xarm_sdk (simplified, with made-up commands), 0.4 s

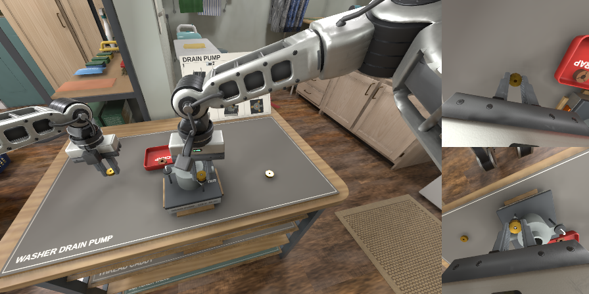R 400 -15 126, 0 0 -100, 8 100 0, 23. L 525 265 52, 0 0 -100, 8 -100 0, 23. Base. Camera 122 -15 466, 73 -13 -67, -18 -98 0
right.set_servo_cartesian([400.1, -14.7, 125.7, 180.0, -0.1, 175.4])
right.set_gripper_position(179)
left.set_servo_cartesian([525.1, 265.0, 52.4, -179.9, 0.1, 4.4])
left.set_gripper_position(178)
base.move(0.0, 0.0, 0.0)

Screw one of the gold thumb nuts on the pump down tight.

right.set_servo_cartesian([400.1, -14.6, 125.8, 179.9, -0.1, 123.9])
right.set_gripper_position(1)
left.set_servo_cartesian([525.1, 264.9, 52.6, -179.9, 0.2, 4.3])
left.set_gripper_position(0)
base.move(-0.2, 0.0, 0.0)
